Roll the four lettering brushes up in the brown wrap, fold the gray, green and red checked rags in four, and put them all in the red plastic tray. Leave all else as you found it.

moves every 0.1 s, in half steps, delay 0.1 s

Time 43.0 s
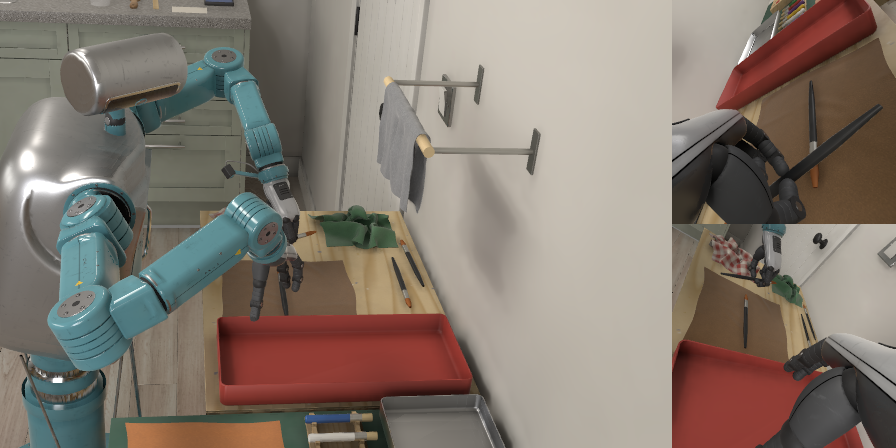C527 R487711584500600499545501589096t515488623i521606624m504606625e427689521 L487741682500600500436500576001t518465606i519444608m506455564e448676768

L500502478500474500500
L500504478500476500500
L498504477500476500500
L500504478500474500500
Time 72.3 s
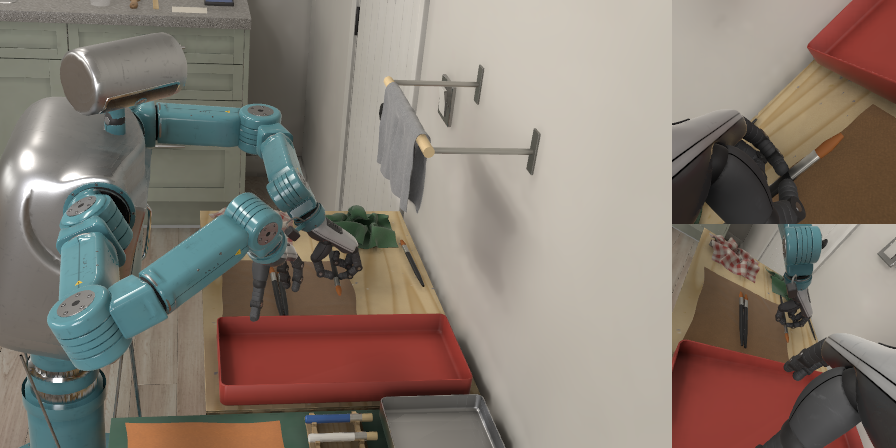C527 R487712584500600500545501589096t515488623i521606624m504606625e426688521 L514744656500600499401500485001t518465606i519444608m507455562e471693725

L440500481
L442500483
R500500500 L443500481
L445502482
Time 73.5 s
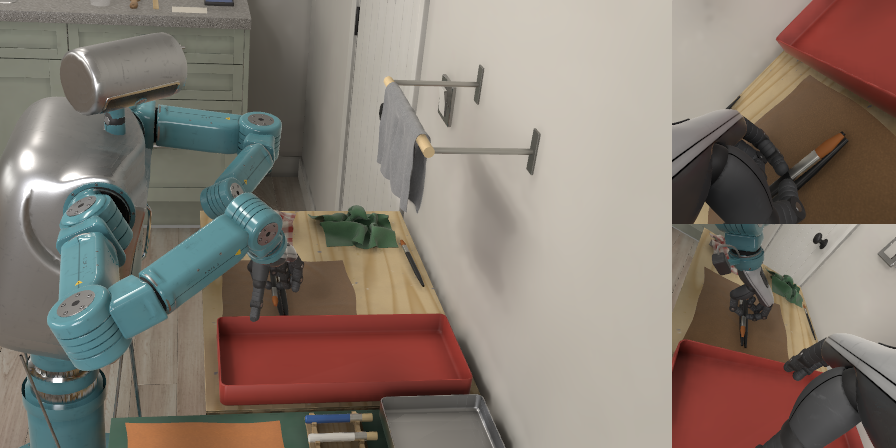C527 R487712584500600500545501589096t515488623i521606624m504606625e426688521 L485748649500600499401500485001t518465606i519444608m507455562e471695718

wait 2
L500500500
hold
L500502500500498500500
L502506501501496498500
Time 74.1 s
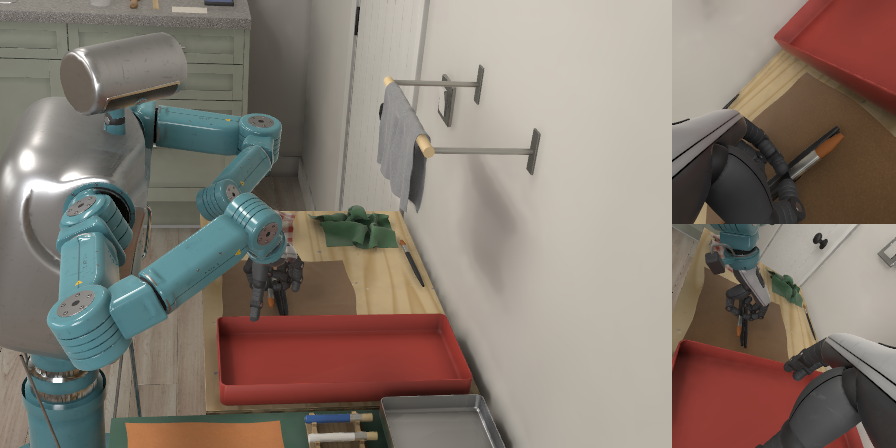C527 R487712584500600500545501589096t515488623i521606624m504606625e426688521 L484748649500600500401500485001t518465606i519444608m507455562e471696717

L504512501501494498500
L506514499500492500500
L504514498500492500500
L503510499
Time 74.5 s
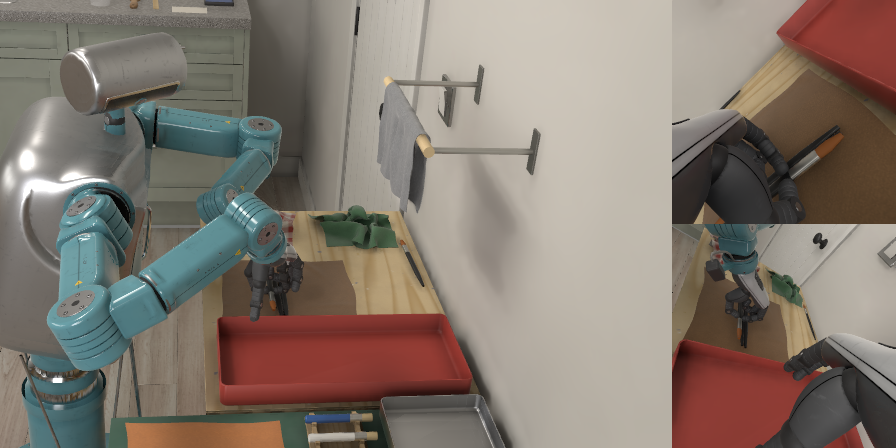C527 R487712584500600500545501589096t515488623i521606624m504606625e426688521 L485751648500600500402500480001t518465606i519444608m507455562e471698715

hold
hold
hold
Lt500498500i500502499
Lt499500500i500501500
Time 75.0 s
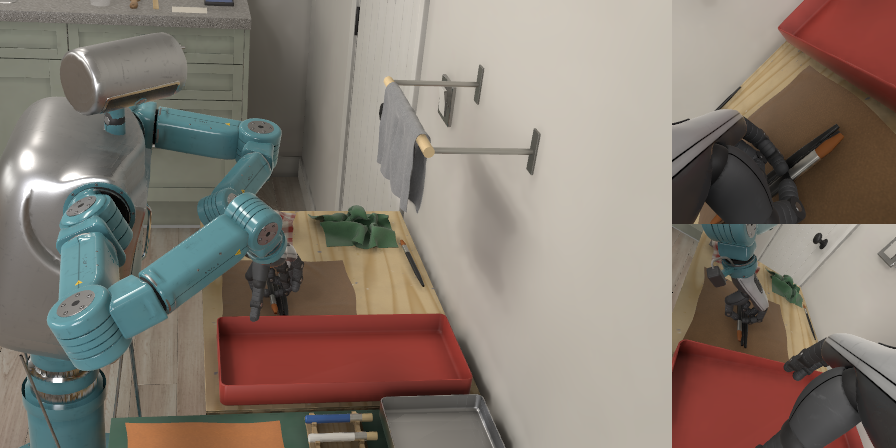C527 R487712584500600500545501589096t515488623i521606624m504606625e426688521 L485752648500600500402500479001t518465606i519444608m507455562e471698715

Lt500501500i500499500
Lt500502500i500498500
Lt501503500i500497500
Lt500503500i499495500m500501503
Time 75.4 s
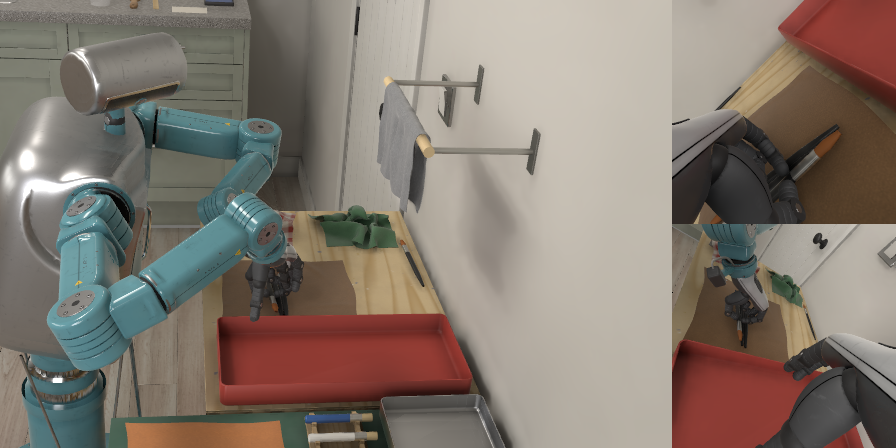C527 R487712584500600500545501589096t515488623i521606624m504606625e426688521 L485752648500600500402500479003t517467606i519442608m507455562e471698715

Lt500501500m500501506
Lm500500507
Lm500500506
Lm499500506
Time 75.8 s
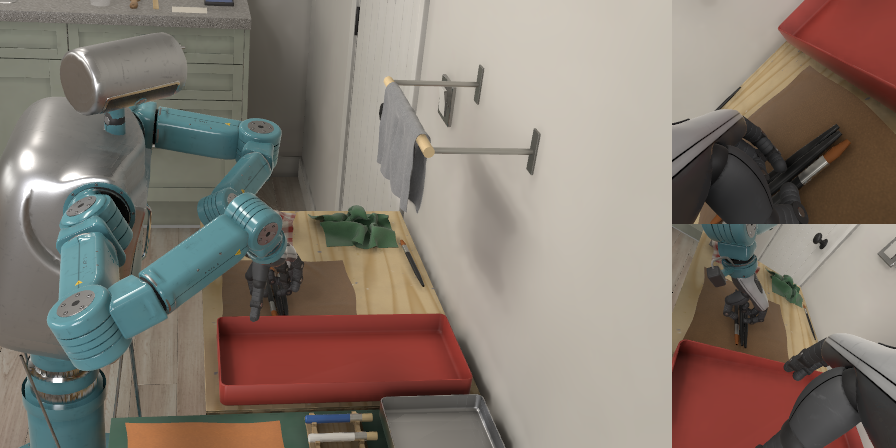C527 R487712584500600500545501589096t515488623i521606624m504606625e426688521 L485752648500600500402500479007t517469606i518438608m507456568e471698715

hold
hold
L500490500m500500502
L501480503
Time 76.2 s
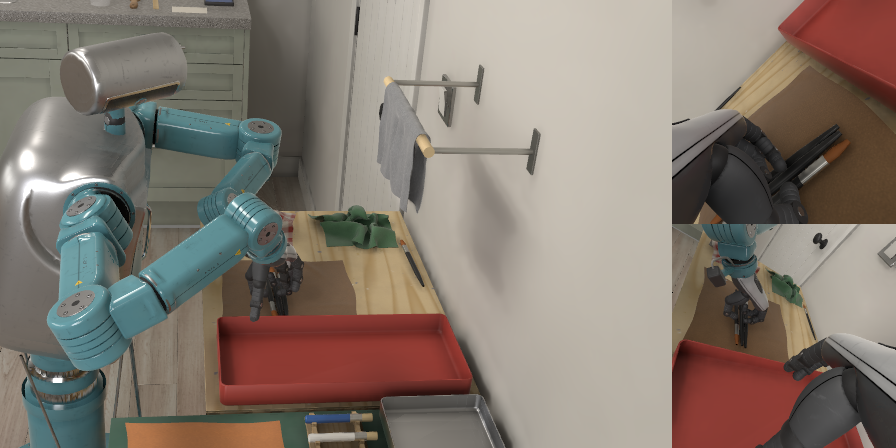C527 R487712584500600500545501589096t515488623i521606624m504606625e426688521 L485751648500600500402500479006t517468606i518437608m506456573e471697715

L501470506500502500500e503464507
L504464508500504500500e502446508
L514464514501504498500e500454517
L525468524501502496500
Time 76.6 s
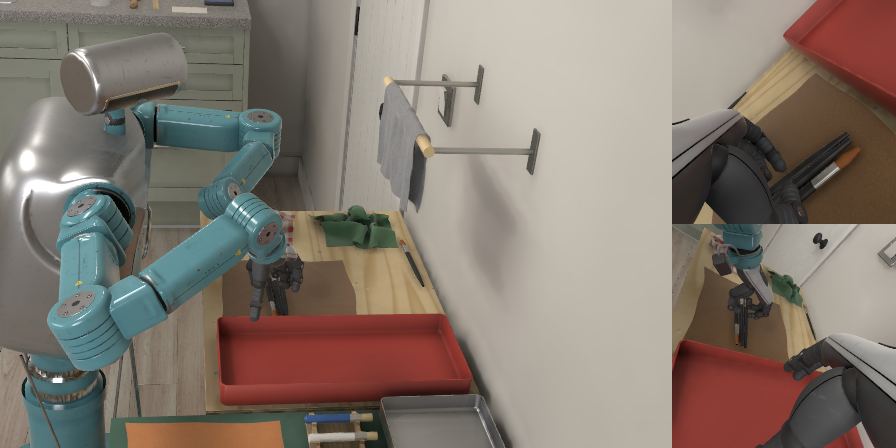C527 R487712584500600500545501589096t515488623i521606624m504606625e426689521 L486744650501600500402501481006t517468606i518437608m506457574e472689718

L540478537501502491500
L552486545503502488500
L557492551504502486500
L559494552503500485500
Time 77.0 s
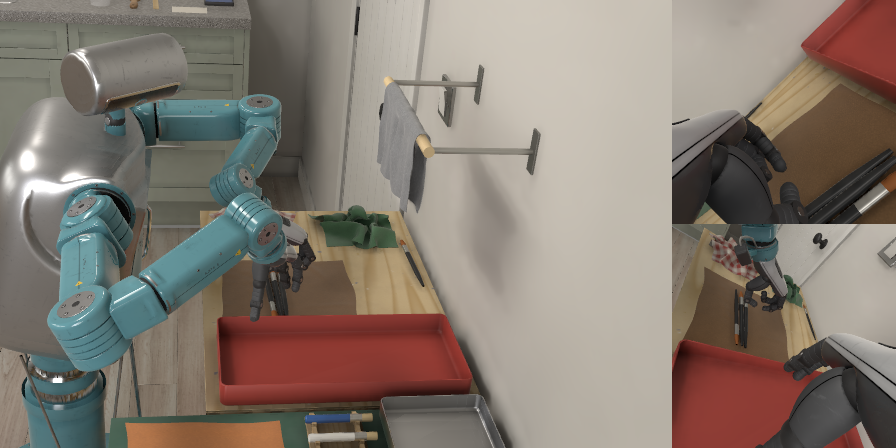C527 R487712584500600500545501589096t515488623i521606624m504606625e427689521 L496740658508600502402508483006t517468606i518437608m506457574e471686727

L559494552503500485500e489490548
L559494552503502485500e488488547
L559494552503502485500e486500549
L559494552502502487500e486510546
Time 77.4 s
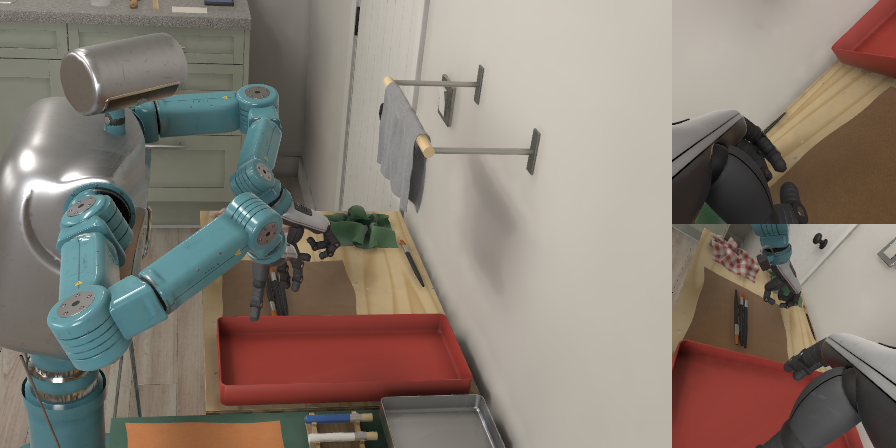C527 R487712584500600500545500589096t515488623i521606624m504606625e426689521 L509739669519598504403519484006t517468606i518437608m506457574e468685737

L559494552502502487500
L557494551501500484500
L553496547502500487500
L547496541501500488500
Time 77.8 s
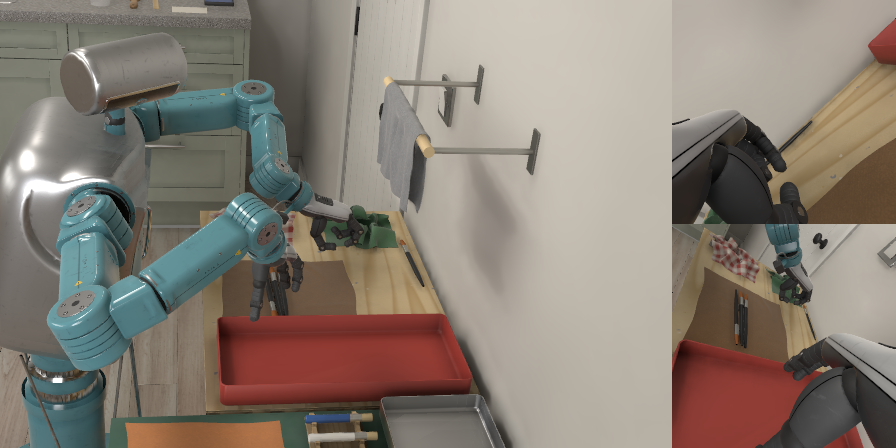C527 R487712584500600500545501589096t515488623i521606624m504606625e426689521 L522737681529596505406529485006t517468606i518437608m506457574e465687746

L539496536502502489500e490498522
L533498530501502491500e492496516
L526496522500500493500
L518498517501500496500
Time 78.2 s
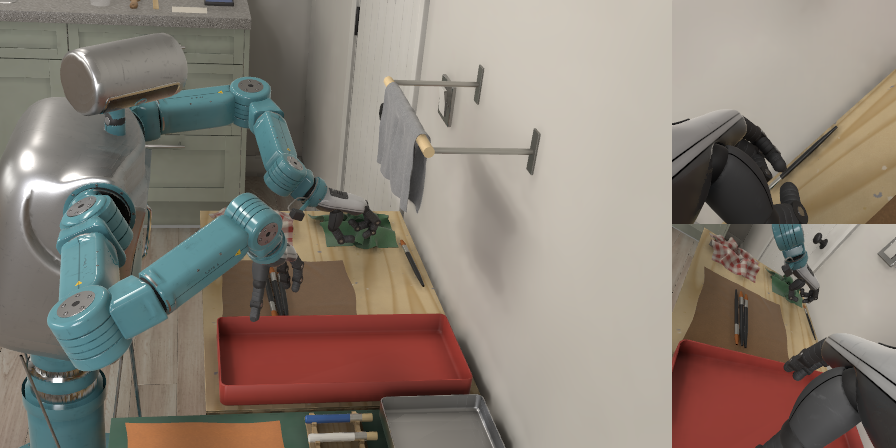C527 R487712584500600500545501589096t515488623i521606624m504606625e426688521 L530737688535593505408536486006t517468606i518437608m506457574e463686749

L509500508
L503500502501500498500
hold
hold
